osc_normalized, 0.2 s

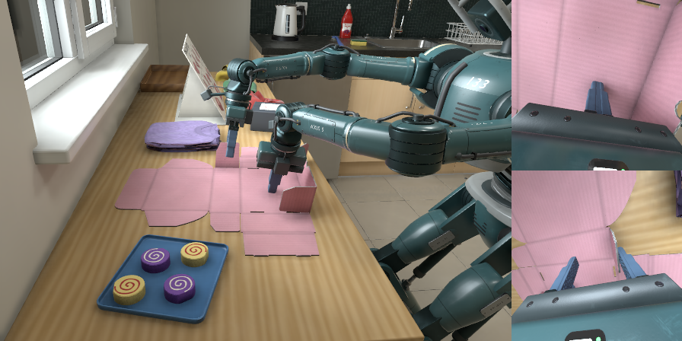R 652 -109 70, 14 17 -98, 2 -99 -16, 71. L 543 8 17, 14 -22 -97, -99 -1 -14, 0. Base. Camera 647 887 488, -6 -90 -43, -100 5 4

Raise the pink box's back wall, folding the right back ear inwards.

[-0.005, 0.138, -0.005, 0.149, -0.005, 0.025, -0.28, 0.000, 0.000, 0.000, 0.000, 0.000, 0.000, 1.00, 0.000, 0.000, 0.000]
